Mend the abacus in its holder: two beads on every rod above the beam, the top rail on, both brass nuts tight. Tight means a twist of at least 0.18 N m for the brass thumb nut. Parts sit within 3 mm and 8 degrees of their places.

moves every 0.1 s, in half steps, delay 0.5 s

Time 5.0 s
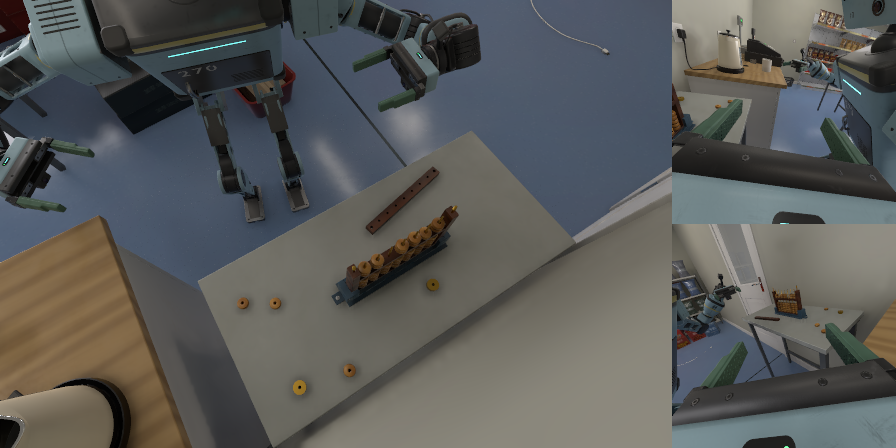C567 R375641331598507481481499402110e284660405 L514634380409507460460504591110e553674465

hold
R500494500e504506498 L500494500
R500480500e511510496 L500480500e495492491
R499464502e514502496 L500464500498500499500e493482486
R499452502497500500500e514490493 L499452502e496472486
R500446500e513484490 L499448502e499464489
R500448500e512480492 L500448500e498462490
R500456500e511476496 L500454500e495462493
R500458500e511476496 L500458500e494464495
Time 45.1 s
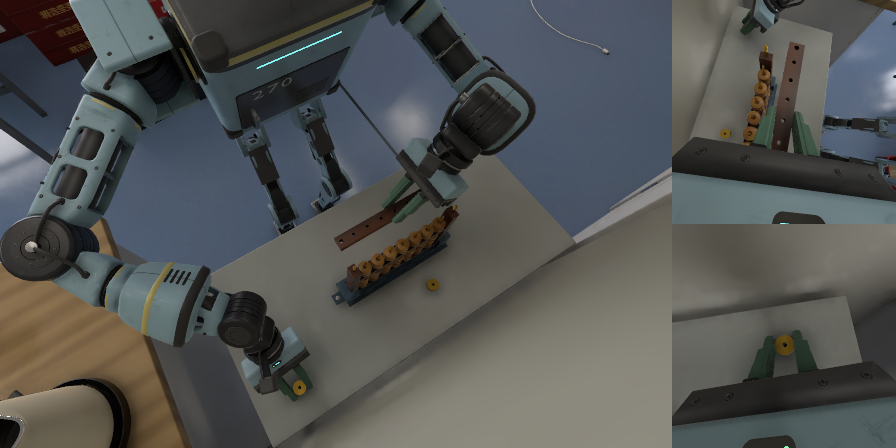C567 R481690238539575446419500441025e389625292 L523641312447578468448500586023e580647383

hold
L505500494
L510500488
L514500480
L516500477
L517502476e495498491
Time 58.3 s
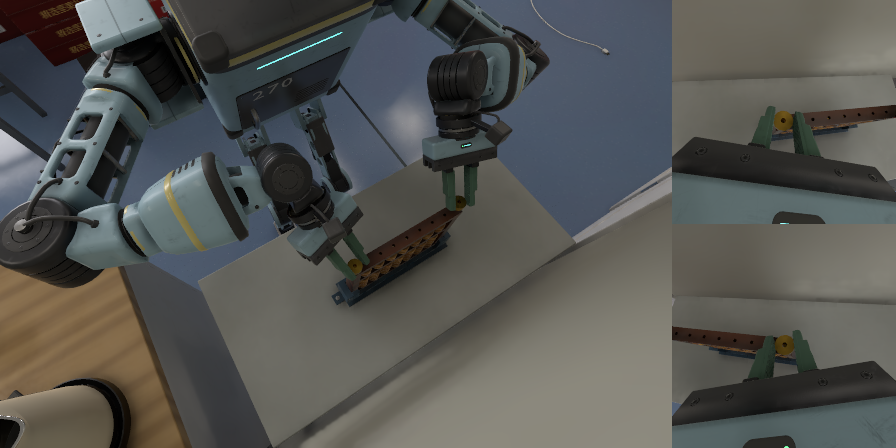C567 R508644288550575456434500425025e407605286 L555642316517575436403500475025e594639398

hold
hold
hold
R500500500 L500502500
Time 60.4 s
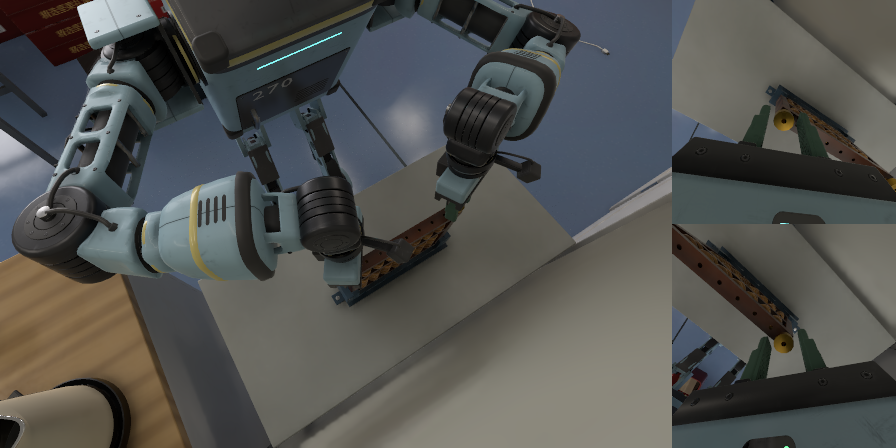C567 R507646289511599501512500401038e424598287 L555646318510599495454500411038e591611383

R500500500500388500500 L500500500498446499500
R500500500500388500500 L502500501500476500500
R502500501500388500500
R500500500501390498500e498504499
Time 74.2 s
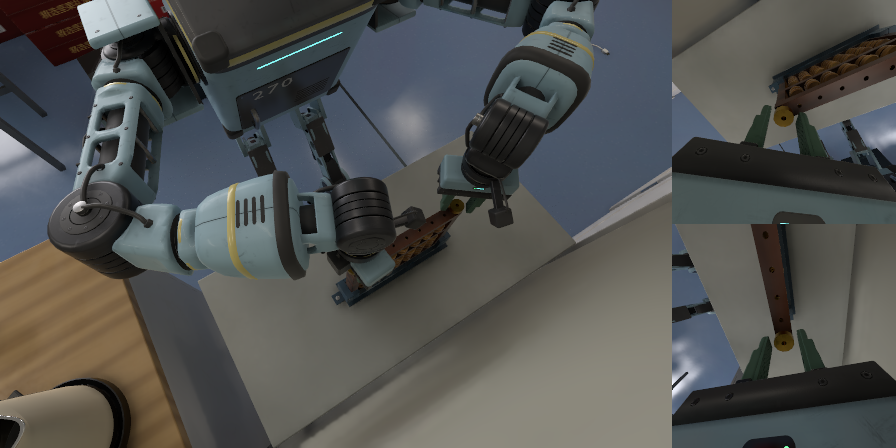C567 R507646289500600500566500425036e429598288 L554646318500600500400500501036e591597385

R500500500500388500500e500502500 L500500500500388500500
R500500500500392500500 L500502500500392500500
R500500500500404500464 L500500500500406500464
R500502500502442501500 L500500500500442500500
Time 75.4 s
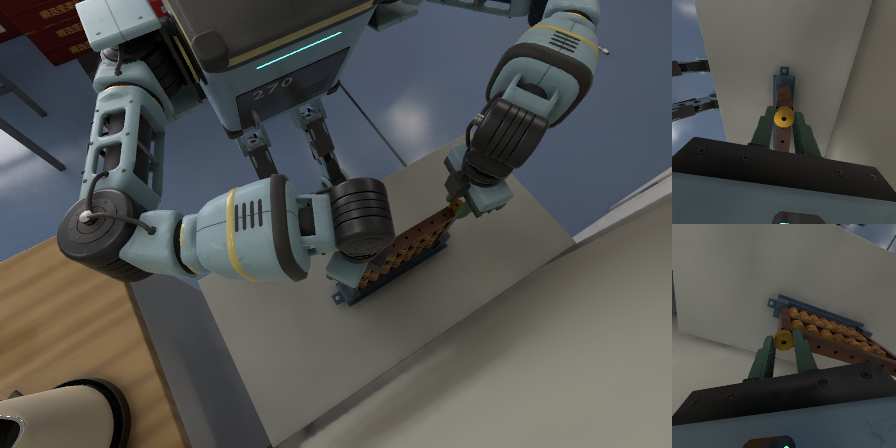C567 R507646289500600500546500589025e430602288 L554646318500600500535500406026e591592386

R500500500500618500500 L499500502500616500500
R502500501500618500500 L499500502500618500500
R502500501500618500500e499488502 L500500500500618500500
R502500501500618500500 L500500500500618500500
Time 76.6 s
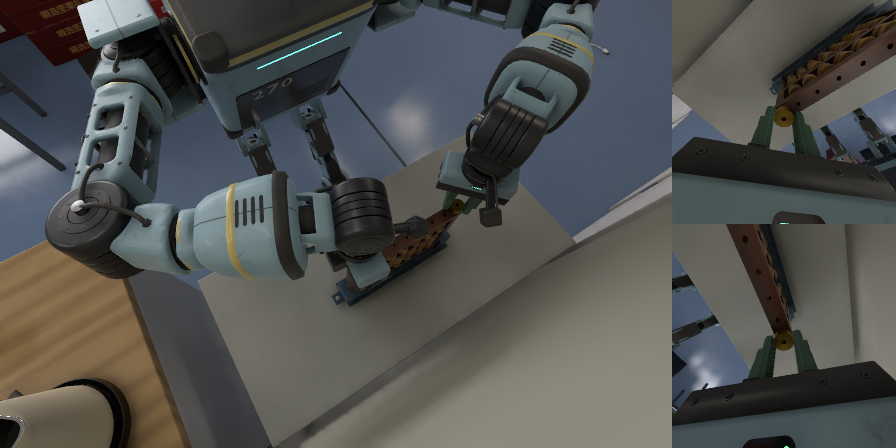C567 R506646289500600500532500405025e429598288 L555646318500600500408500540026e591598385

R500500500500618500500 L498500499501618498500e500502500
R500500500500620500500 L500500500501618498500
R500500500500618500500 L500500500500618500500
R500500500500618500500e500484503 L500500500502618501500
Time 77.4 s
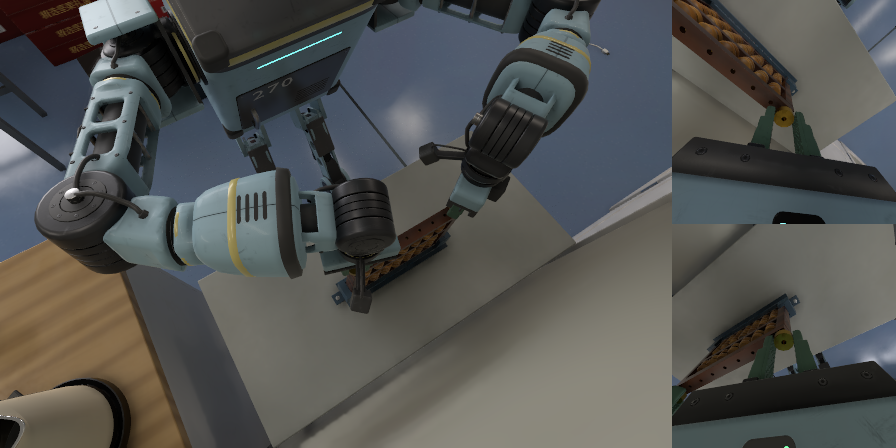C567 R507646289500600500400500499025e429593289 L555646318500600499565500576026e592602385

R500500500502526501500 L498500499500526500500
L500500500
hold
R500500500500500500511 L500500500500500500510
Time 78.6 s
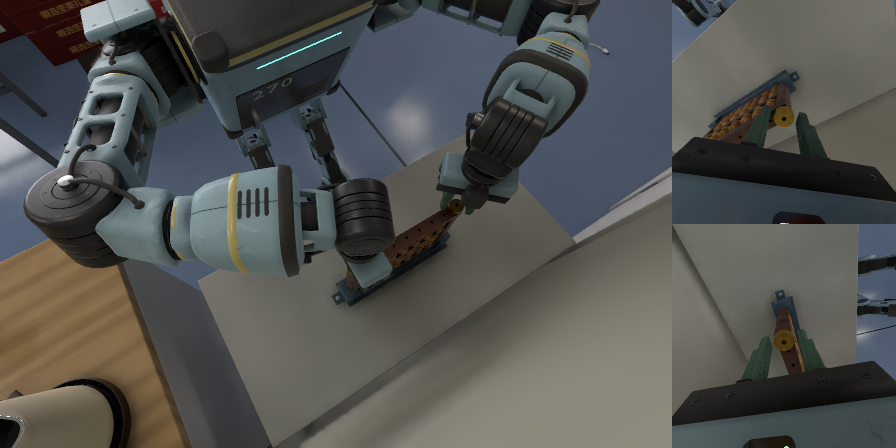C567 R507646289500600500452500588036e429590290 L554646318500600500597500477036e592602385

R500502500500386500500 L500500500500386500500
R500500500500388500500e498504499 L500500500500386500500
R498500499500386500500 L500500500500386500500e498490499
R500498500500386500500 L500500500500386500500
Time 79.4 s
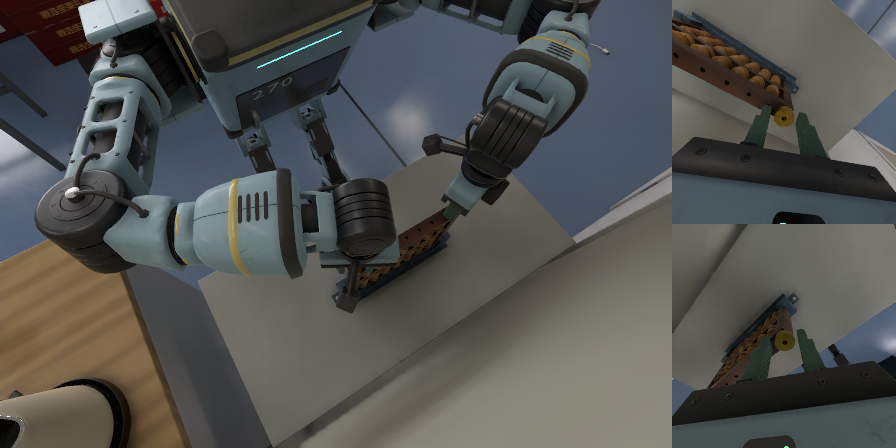C567 R507647289500600500403500477036e429593289 L554647318500600500547500588036e592601385

R500500500500386500500 L500500500500386500500
R500500500500386500500 L500498500498386499500
R500502500501386498500e498504499 L500500500500386500500
R500500500501386498500 L500500500500386500500
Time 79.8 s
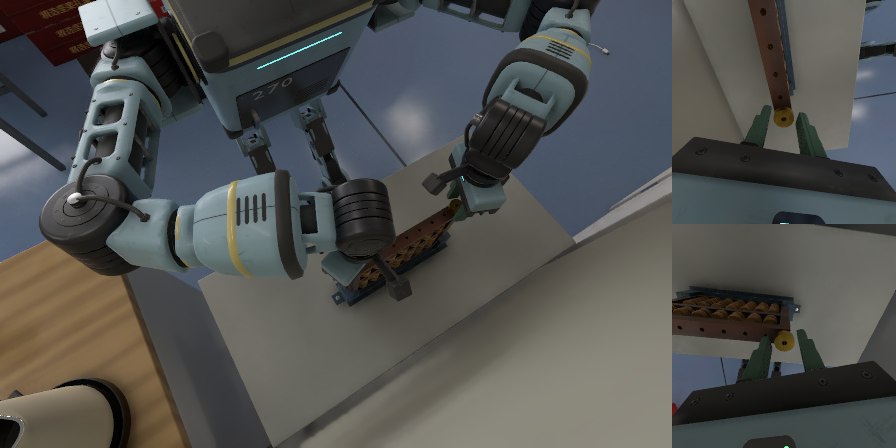C567 R507647289500600500454499411036e429596288 L554646318500600500464500593036e591600385

R500500500500386500500 L500500500500386500500
R500500500500386500500 L500498500500386500500
R500500500500386500500 L500500500500386500500e497484500
R500500500500386500500 L500502500501386498500
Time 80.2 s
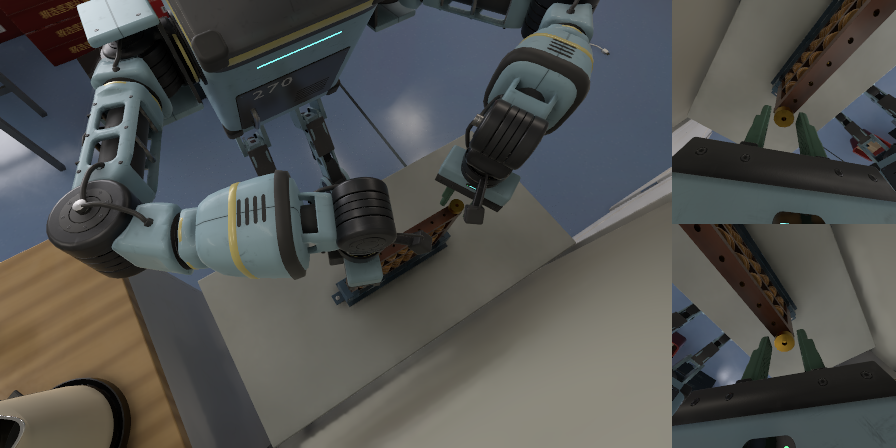C567 R507647289500600500536500407036e429598288 L554646318500600500406500535036e591597385

R500498500500388500500 L500500500501388498500
R500500500500388500500e500502500 L500500500498386499500
R500502500500386500500 L500500500498386499500
R500500500500390500500 L500500500500392500500
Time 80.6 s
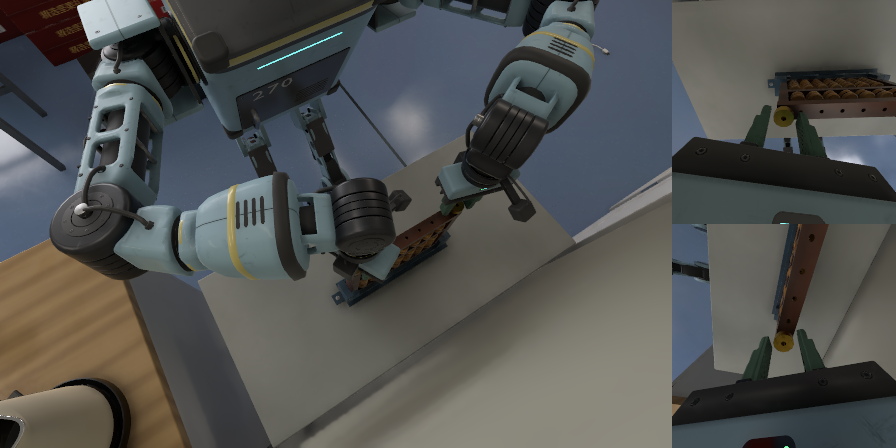C567 R507647289500600500594500467036e429600288 L554646318499600500412499452036e591596386

R500500500500400500464 L500500500500402500464
R501500498500436500500 L500500500500438500500
R500500500 L500500500500476500500
hold
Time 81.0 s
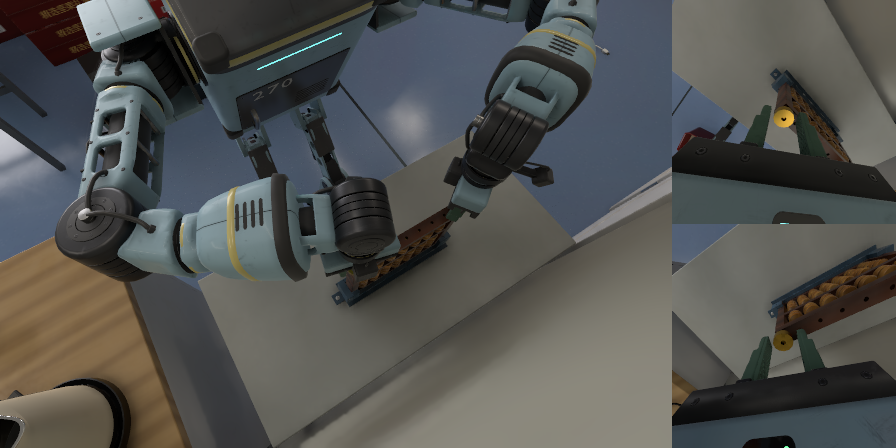C567 R507647289500600500588500548036e430601288 L554646318500600500479500402036e591593386

R500500500500500500500
hold
R500500500500506500500 L500500500500506500500
R500500500500544500500 L500500500500544500500
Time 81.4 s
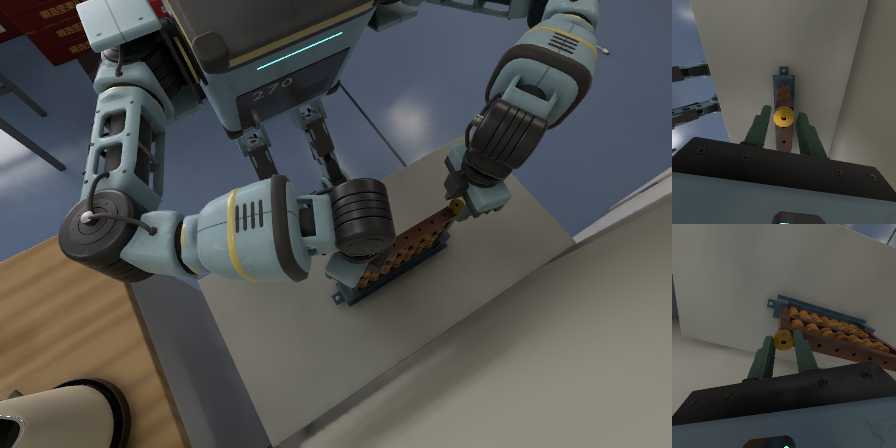C567 R507646289500600500546500589026e430602288 L554646318500600500535500406036e591592386

R500500500500590500500e502490501 L500500500500590500500e503504500
R502500501500614500500 L500500500500612500500
R502500501500618500500 L500500500502618501500
R502500501500618500500 L500500500502618501500
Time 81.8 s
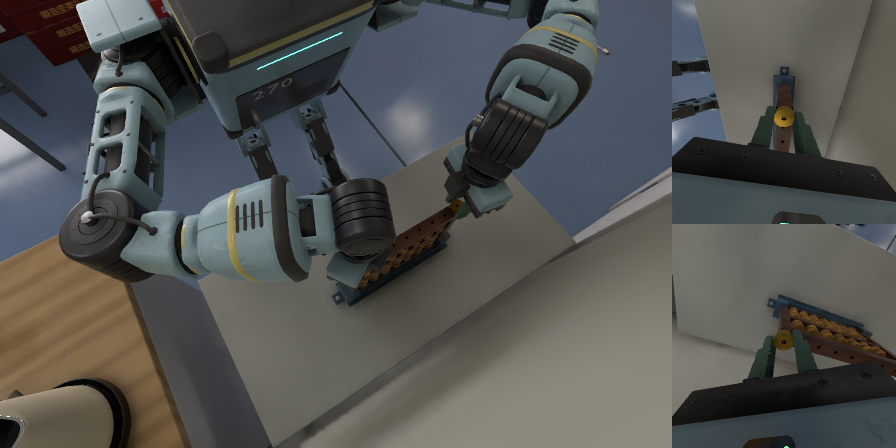C567 R507646289500600500546500589025e430602288 L554646318500600500536500407026e591592386

R502500501500618500500e502490501 L500500500500618500500
R502502501500618500500 L500500500500618500500
R502502501500618500500 L500500500500618500500e498504496
R502502501500618500500 L498500499500618500500
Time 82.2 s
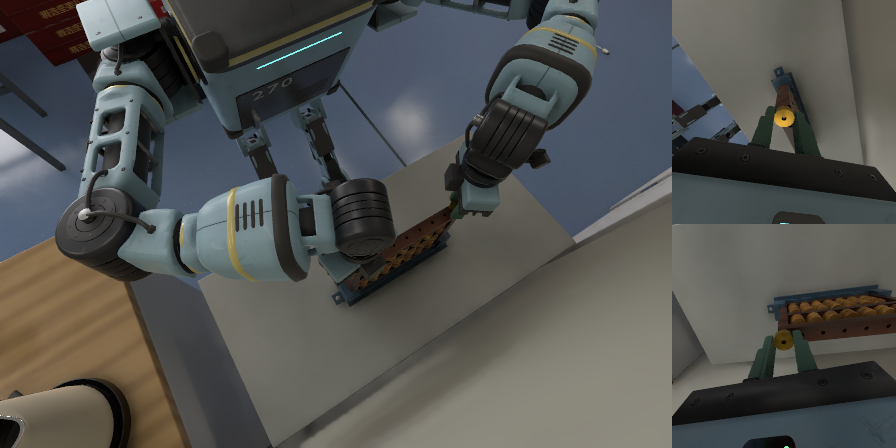C567 R507646289500600500586500552025e430601288 L554646318500600500482500402026e591593386

R502502501500618500500 L498500499500618500500
R503502503500616500500 L498500499500618500500
R504502501500616500500e503486503 L497500500500618500500
R503502500500618500500 L497500500500620500500
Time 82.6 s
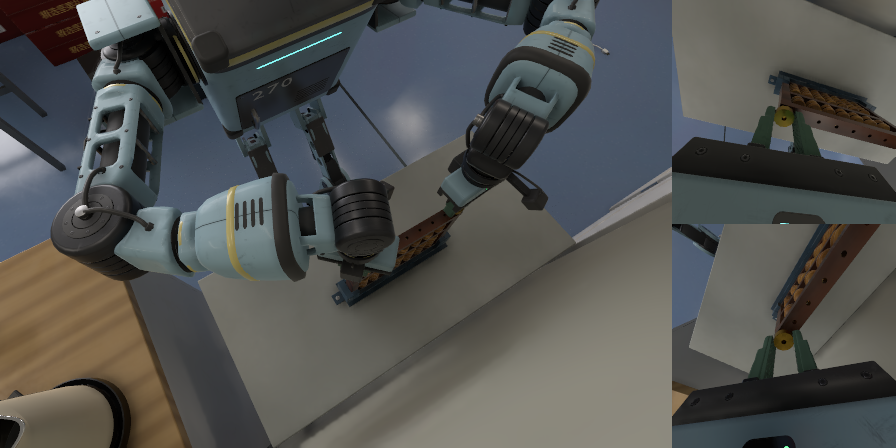C567 R507647289500600500594500466025e429600288 L555646318500600500412500452026e591596386

R502502501500618500500 L498500499500618500500
R502502501500618500500 L498500499502618501500e498504496
R503502500500618500500 L498500499502618501500
R502502501500618500500 L497500500500618500500
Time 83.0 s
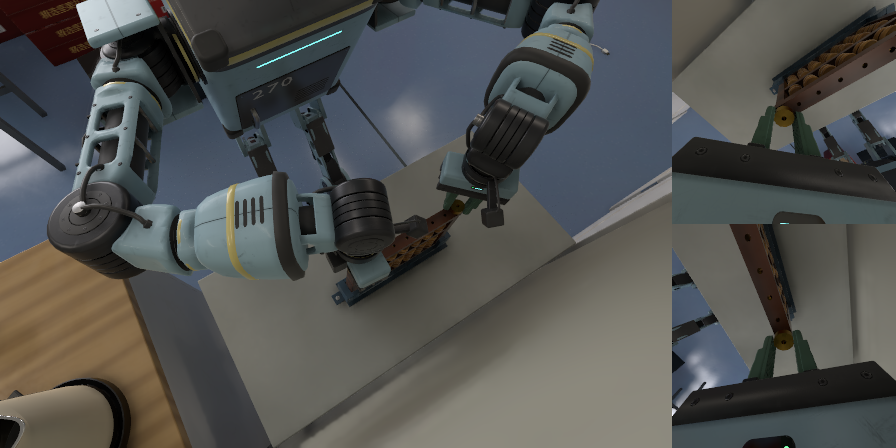C567 R506647289500600500523500403025e429597288 L555646318500600500412500547026e592599385

R502502501500618500500e500484503 L497500500500618500500
R502502501500618500500 L498500499501618498500e500502500
R503502500500618500500 L498500499503618500500
R501502498500618500500 L498500499503618500500
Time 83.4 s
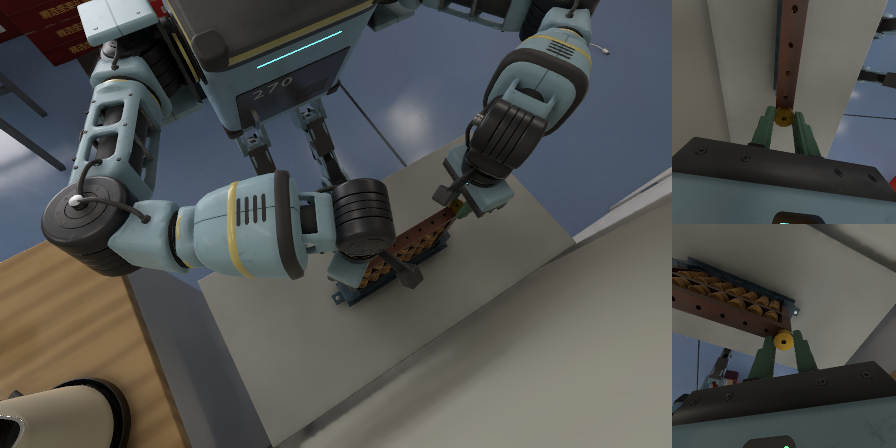C567 R507647289500600500440500420025e429595288 L555646318500600500480500598026e592600385

R500502500500618500500 L498500499500618500500
R500502500499620502500 L498500499500620500500
R500502500500614500500 L498500499500614500500e500500500
R500502500500574500500 L500500500500574500500
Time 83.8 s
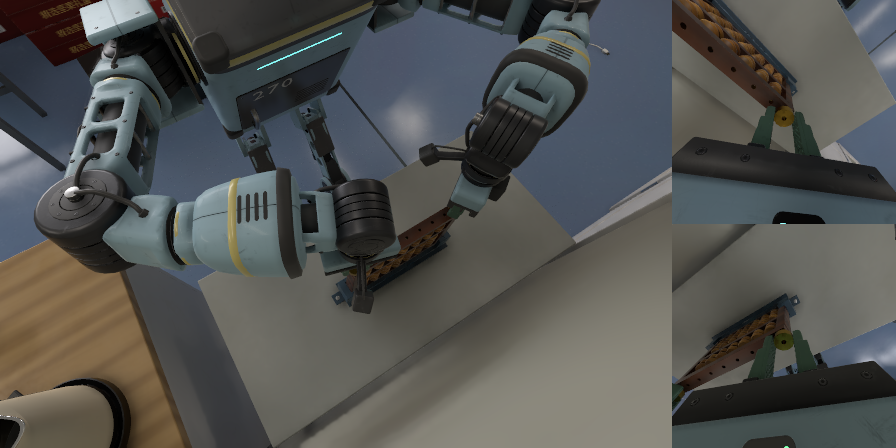C567 R507647289500600500400500497025e429592289 L555646318500600499564500577026e592602385

L500500500500528500500
hold
R500502500502500501500
hold
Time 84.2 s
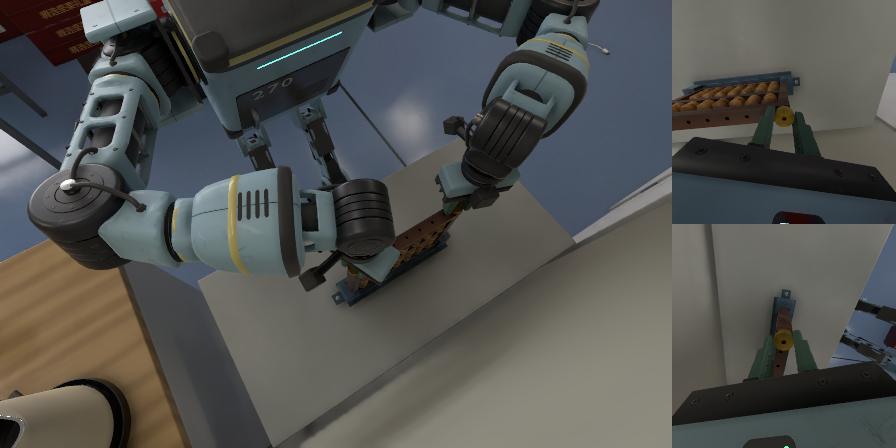C567 R507647289500600500434500575025e429590290 L555647318500600499600500500025e592603385

hold
R500502500500498500511 L500500500500500500510
hold
hold
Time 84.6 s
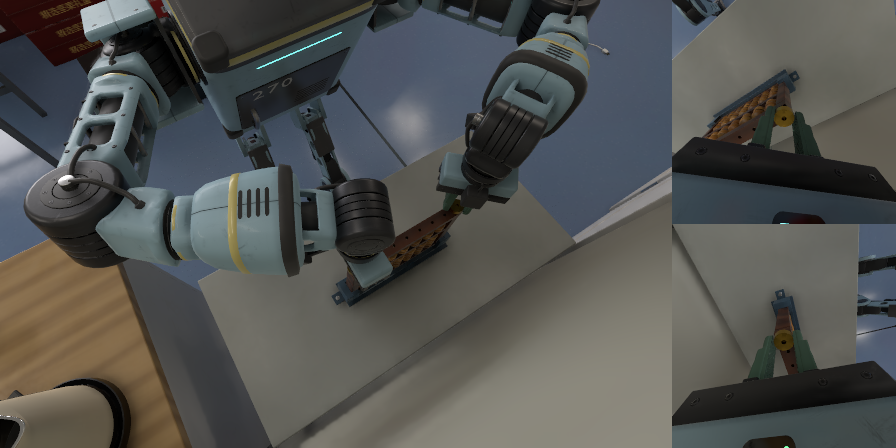C567 R507647289500600500452500588025e429590290 L555647318500600499597500478026e592603385

hold
R500498500500496500500 L500500500500494500500
R500500500500458500500 L500500500500456500500
R500500500500412500500 L500500500500414500500
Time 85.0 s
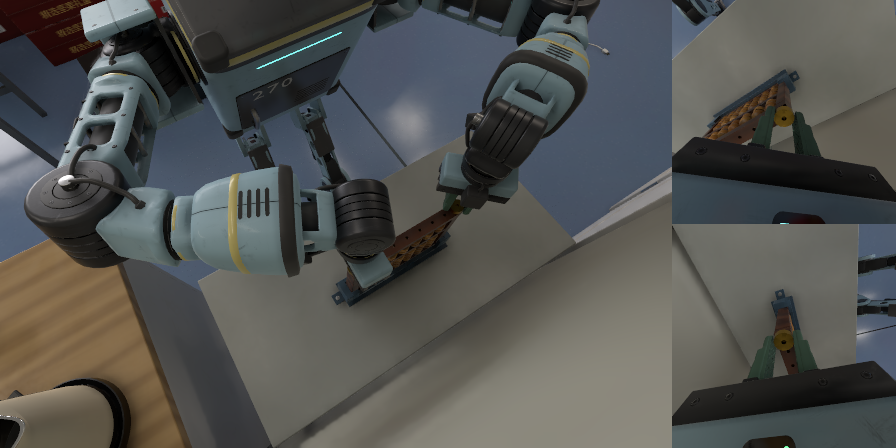C567 R507647289500600500452500588036e429590290 L555647318500600499597500478034e592603385

R500500500500392500500 L500500500500392500500
R500500500500388500500 L500500500500386500500
R500500500500386500500e501506498 L500500500500386500500e497488497
R500500500500384500500 L500500500500386500500
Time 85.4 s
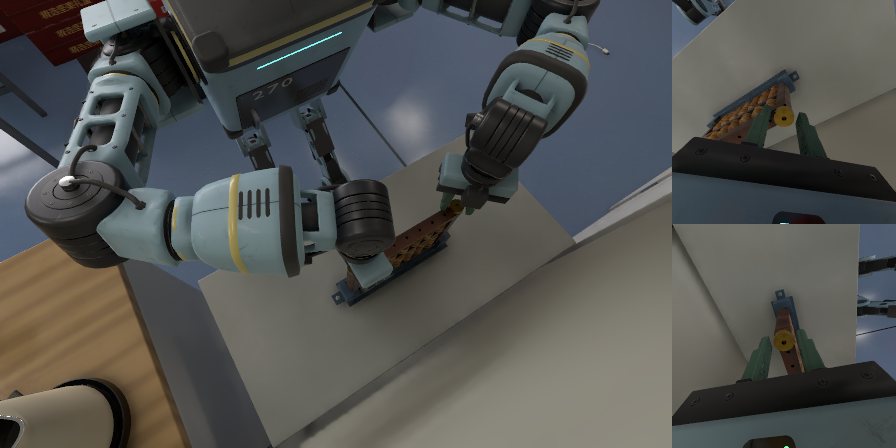C567 R507647289500600500447500585036e429590290 L555647318500600499599500483036e592603385

R500500500500386500500 L499500502500386500500
R500502500500386500500 L499502502500386500500
R501500498501386498500 L500500500498386499500
R500500500500386500500e498506499 L501500498498386499500e500490503
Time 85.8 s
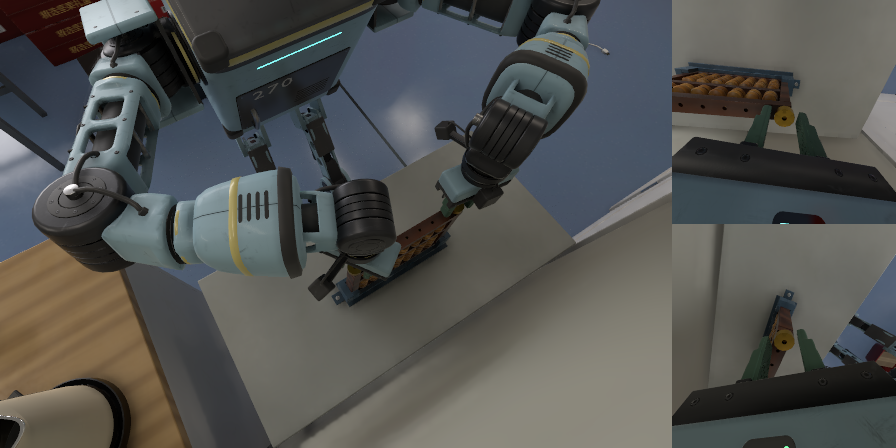C567 R507647289500600500402500522036e429593289 L554647318500600500581500559036e592602385

R500500500500386500500 L500500500500386500500
R500500500500386500500 L500500500500386500500
R500500500501388498500 L500500500500388500500
R500500500501386498500 L500500500498386499500
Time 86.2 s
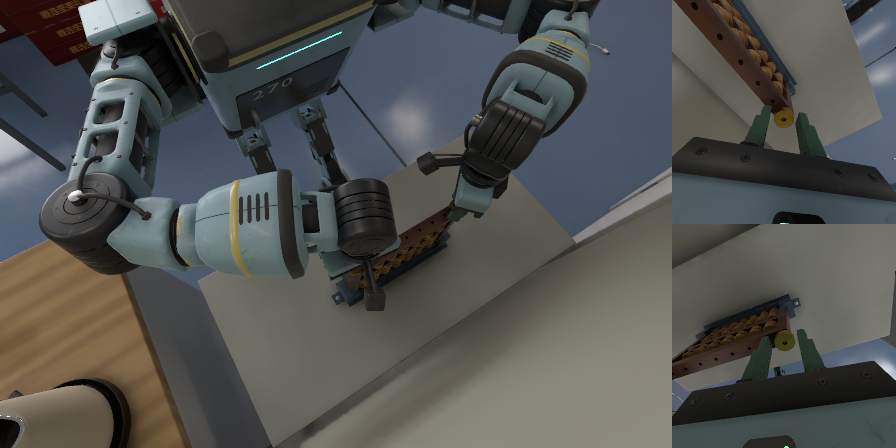C567 R507647289500600500414500449036e430595289 L554647318500600500519500598036e591601385

R500500500500386500500e500502500 L500500500498384499500e499486502
R500500500500386500500 L500500500498386499500
R502500501500386500500 L500498500500386500500
R500502500500386500500 L500500500500388500500
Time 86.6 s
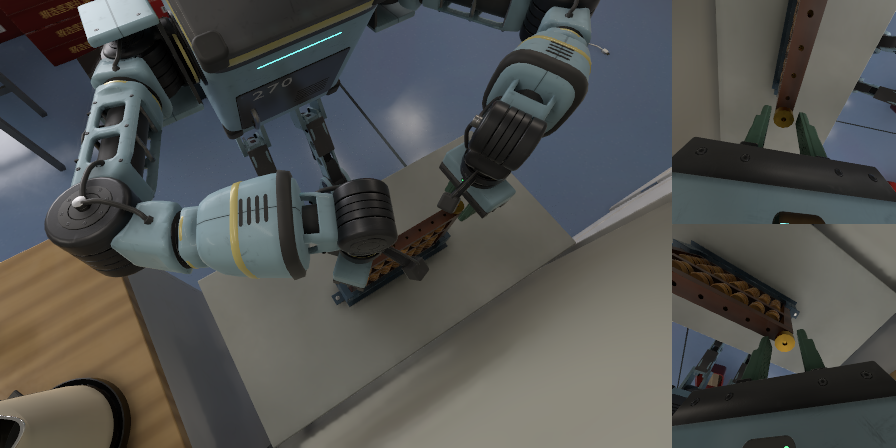C567 R507647289500600500482500402036e430597288 L554647318500600501439500579036e591599385

R500500500500386500500 L500500500498386499500
R500500500500386500500 L500500500498386499500e501486506
R500500500501386498500 L500500500500386500500
R500500500500386500500 L500500500500386500500
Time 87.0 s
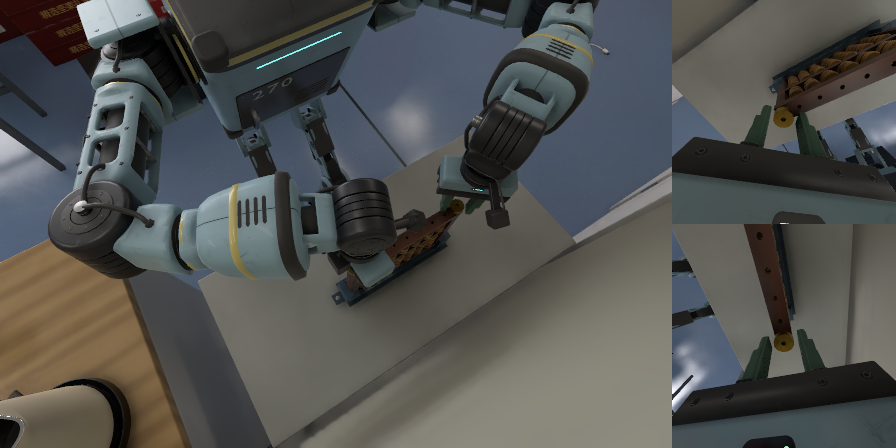C567 R507647289500600500562500422036e430598288 L554647318500600500400500505036e591597385

R500500500500386500500e500500500 L500502500500386500500
R502498501500392500500 L500500500500392500500
R500500500500400500464 L500500500500400500464e497486500
R500500500500434500500 L500500500498434499500
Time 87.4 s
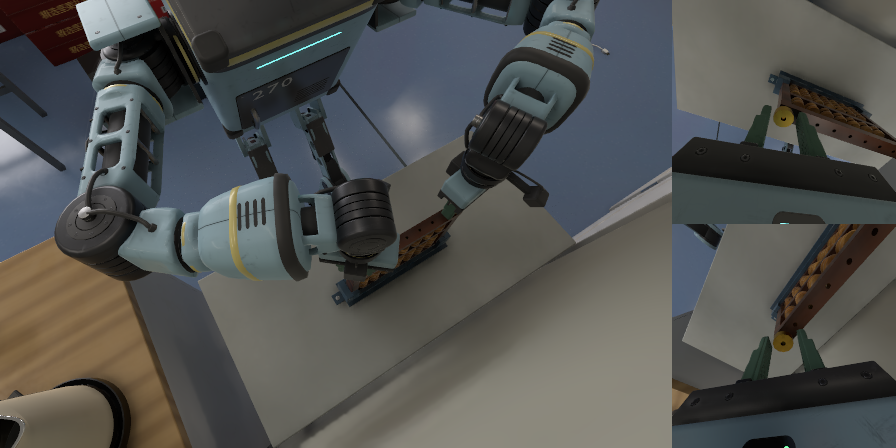C567 R507647289500600500600500496036e430601288 L554647318500600500430500428036e591595386

R498500499500472500500 L500498500498474499500
hold
R502500501500504500500 L500498500500504500500
R502500501500542500500 L500498500500540500500
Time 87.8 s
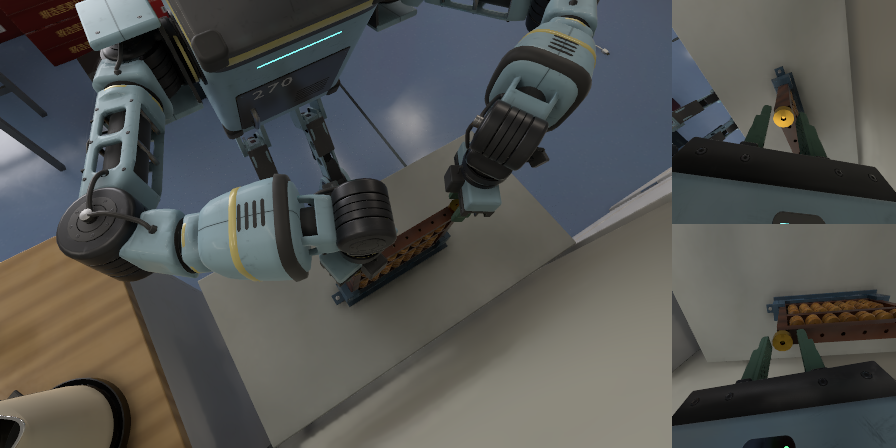C567 R507647289500600500563500578036e430602288 L554647318499600500516500401036e591593386

R502500501500586500500 L500498500502586501500
R502500501500612500500 L500498500502612501500
R502500501500620500500e502488501 L500498500500618500500
R502500501500620500500 L499500502500618500500
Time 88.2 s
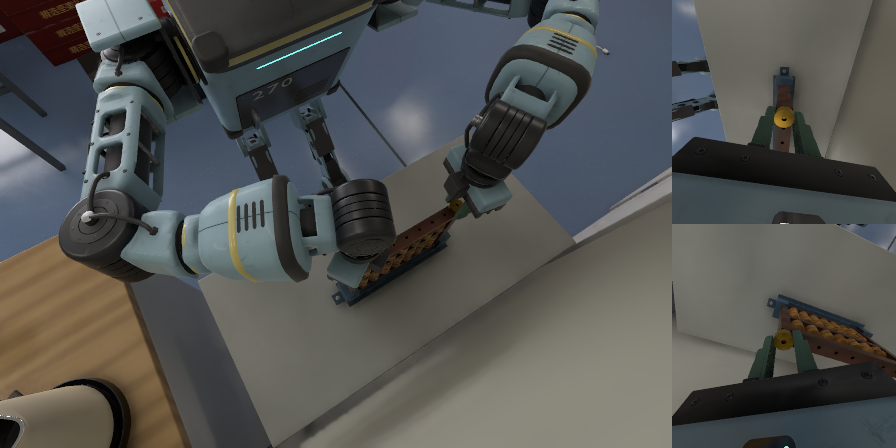C567 R507647289500600500545500589025e430602288 L554647318500600500536500407025e591592386

R503500503500618500500 L499500502502618501500
R503500503500618500500 L498498499502618501500e498504496
R503500503500620500500 L498498499502618501500
R505500504500620500500 L498500499500616500500
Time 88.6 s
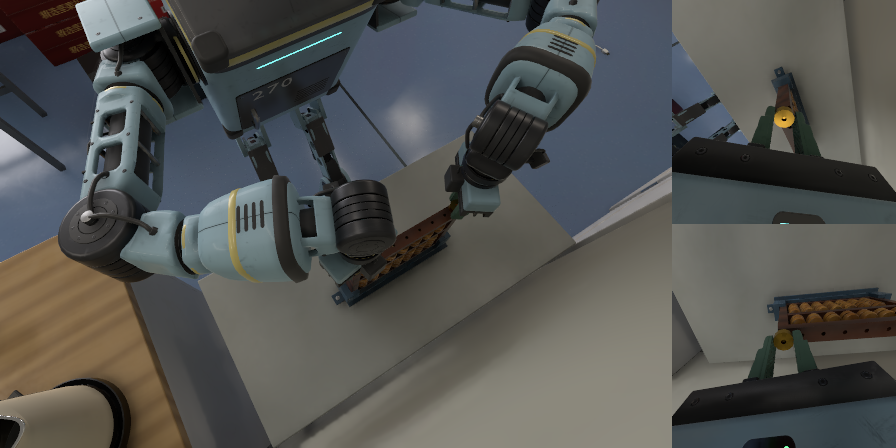C567 R507647289500600500590500544025e430601288 L555647318500600500473500404025e591595386

R505500504500620500500e503486503 L497500500500618500500
R505500504500620500500 L497500500500620500500
R505500504500620500500 L497500500502620501500
R506500502498620499500 L498500499502618501500
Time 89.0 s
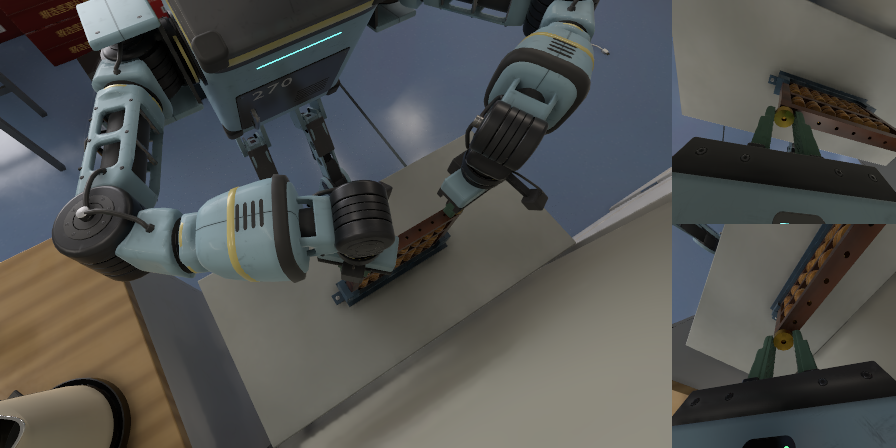C567 R506647289500600500591500459025e429600288 L555647318500600501408500460025e591597385

R506500502498620499500 L497500500500618503500e502504501
R506500502498620499500 L497500500500618503500
R504500501498618499500 L497500500502618501500
R504500501498620499500e500484503 L497500500502620501500
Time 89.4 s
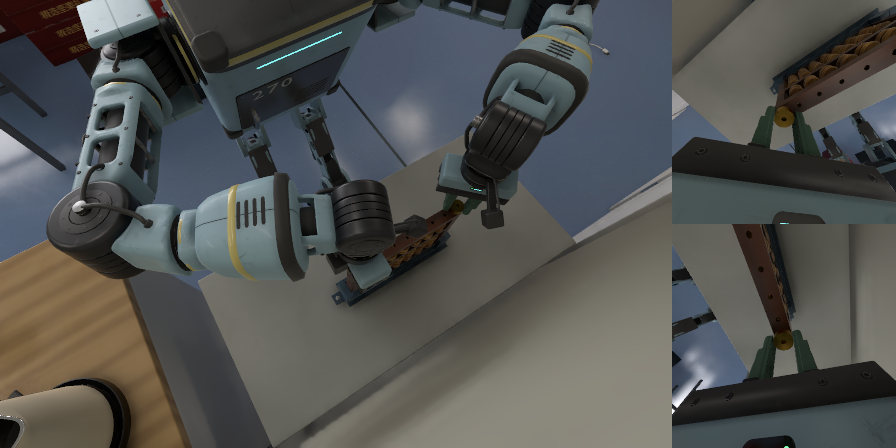C567 R506647289499600500526500403025e430598288 L555647318501600500411500545025e591599385

R504500501498620499500 L497500500502620501500
R504500501498620499500 L497500500502618501500
R503500500498620499500 L497500500502618501500e500502500
R503500500500620500500 L497500500501618498500
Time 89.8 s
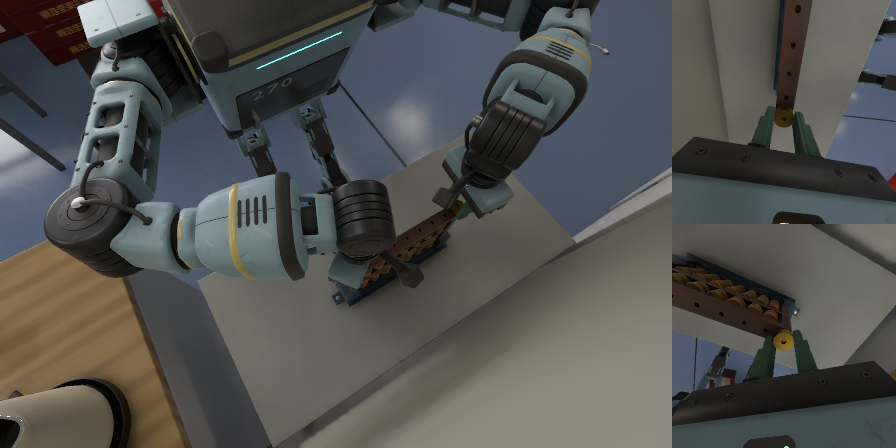C567 R506647289499600500442500419025e430596288 L555647318501600500478500598025e592600385

R501500498500620500500 L499500502501620498500
R501500498500620500500e503484503 L500500500502620501500
R500500500499618502500 L498500499502616501500
R500500500500582500500 L498500499500580500500
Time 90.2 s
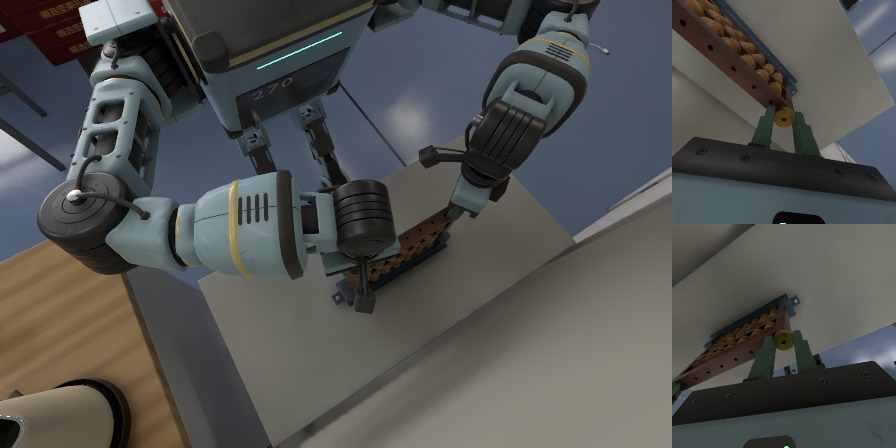C567 R507647289500600500400500493025e429593289 L555647318500600499561500579025e592602385

L498500499500532500500
R498500499500508500500 L498500499500508500500
hold
hold
